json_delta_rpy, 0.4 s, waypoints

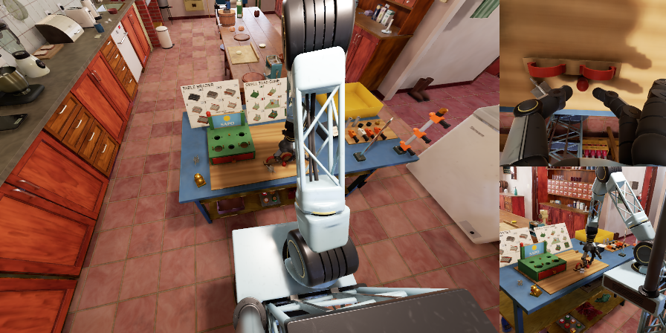R 581 -97 65, -1 0 -100, 6 -100 0, 36, tips 0 -31 176, 30 122 160, 0 28 178, -30 125 157. Base. Camera 11 194 860, 57 -8 -82, -14 -99 0

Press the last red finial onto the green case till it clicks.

{"arm": {"position": {"x": -0.1, "y": 0.9, "z": -23.7}, "thumb": {"thumb_x": 0.0, "thumb_y": 0.0, "thumb_z": -0.1}, "index": {"index_x": 0.0, "index_y": 3.7, "index_z": -3.6}, "middle": {"middle_x": 0.0, "middle_y": 0.1, "middle_z": -0.1}, "ring": {"ring_x": 0.0, "ring_y": -0.6, "ring_z": 0.6}}, "base": {"forward": 0.1, "left": 0.0, "turn_left": 0.0}}
